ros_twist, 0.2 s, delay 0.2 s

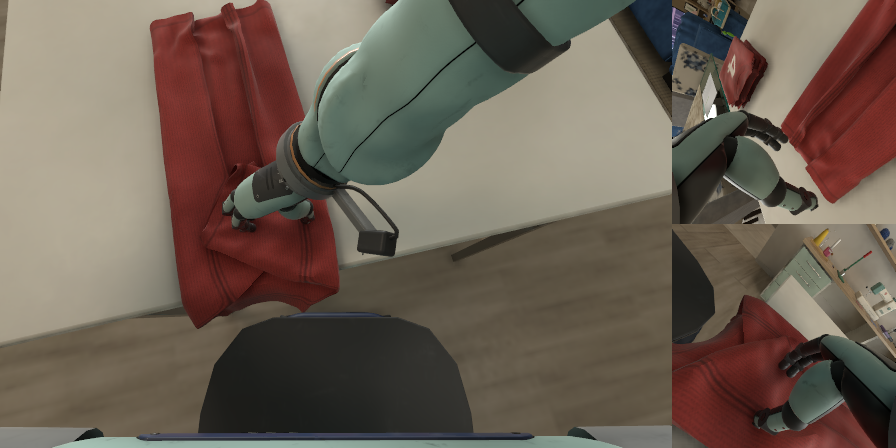R 339 71 27, 1 0 -100, -9 100 0, 53, tips 13 7 104, 18 72 105, 3 72 105. L 601 223 133, 17 31 -94, -37 90 23, 62, tips 13 -2 105, 18 -76 106, 3 -76 105. Base. Head 0 54. Camera 235 1 375, 27 0 -96, 0 -100 0

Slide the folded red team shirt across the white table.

right_twist: {linear: {x: 0.003, y: -0.001, z: 0.043}, angular: {x: 0.00, y: 0.00, z: 0.00}}
right_gripper: {position: 0.052}
right_thumb: {thumb_x: 0.000, thumb_y: 0.000, thumb_z: 0.000}
right_index: {index_x: 0.000, index_y: 0.000, index_z: 0.000}
right_middle: {middle_x: 0.000, middle_y: 0.000, middle_z: 0.005}
left_twist: {linear: {x: 0.000, y: 0.000, z: 0.000}, angular: {x: 0.00, y: 0.00, z: 0.00}}
left_gripper: {position: 0.062}
left_thumb: {thumb_x: 0.000, thumb_y: 0.000, thumb_z: 0.000}
left_index: {index_x: 0.000, index_y: 0.000, index_z: 0.000}
left_middle: {middle_x: 0.000, middle_y: 0.000, middle_z: 0.000}
cmd_vel: {linear: {x: 0.000, y: 0.000}, angular: {z: 0.00}}
head: {pan: 0.00, tilt: 0.00}
